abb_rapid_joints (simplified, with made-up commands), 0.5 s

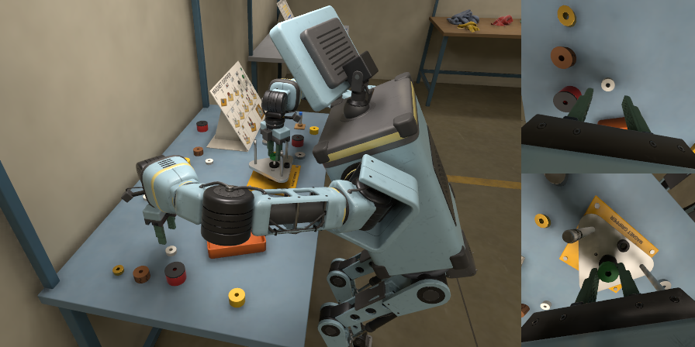R joints 120 40 -80 125 96 -98 -149, 397 -142 108, 0 0 -100, -82 57 0, 34. L joints 140 44 -117 84 -74 79 -139, 582 313 80, 0 0 -100, 10 -100 0, 52. Torso joints 370. Base. Camera 94 932 774, 26 -79 -56, -95 -31 -1
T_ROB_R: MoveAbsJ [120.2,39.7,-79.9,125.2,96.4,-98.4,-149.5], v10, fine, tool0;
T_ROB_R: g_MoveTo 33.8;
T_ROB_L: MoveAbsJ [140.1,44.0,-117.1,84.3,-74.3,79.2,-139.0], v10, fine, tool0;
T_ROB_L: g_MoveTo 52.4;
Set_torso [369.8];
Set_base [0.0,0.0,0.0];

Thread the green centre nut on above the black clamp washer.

T_ROB_R: MoveAbsJ [119.4,39.9,-80.4,125.5,95.3,-97.9,-149.5], v20, fine, tool0;
T_ROB_R: g_MoveTo 23.7;
Set_base [0.1,0.0,0.0];
